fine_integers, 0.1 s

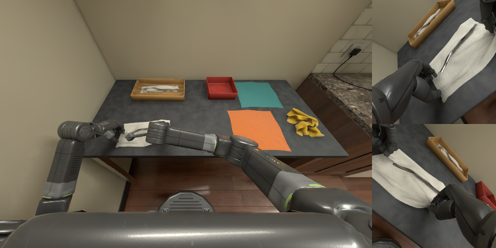R 400 134 40, 0 0 -100, 98 17 0, 0, tips 16 47 121, 17 59 126, 4 52 124, -12 50 121, -28 52 109. L 407 350 40, 0 0 -100, -99 17 0, 36, tips 14 -21 124, 21 -72 126, 3 -72 125, -13 -72 122, -29 -74 110. Base. Head 0 53. Camera 67 3 593, 60 0 -80, 0 -100 0
40002,13424,3953,20182,24073,54,0,1583,4661,12096,1692,5889,12565,414,5247,12369,-1211,5015,12138,-2761,5206,10903,40654,34955,3960,20209,-24012,12,3616,1403,-2098,12395,2141,-7246,12565,347,-7180,12544,-1265,-7197,12212,-2891,-7363,10973,0,0,0,5,9182

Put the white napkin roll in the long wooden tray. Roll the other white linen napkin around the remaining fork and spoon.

40008,13419,3947,20181,24072,53,0,1931,6977,10791,1929,3719,11651,436,4696,12091,-1212,5097,12139,-2751,5202,10904,40658,34950,3955,20216,-24019,22,3770,1519,-2045,12402,2138,-7277,12555,355,-7271,12544,-1264,-7376,12112,-2729,-7563,10879,-1,-8,1,5,9173
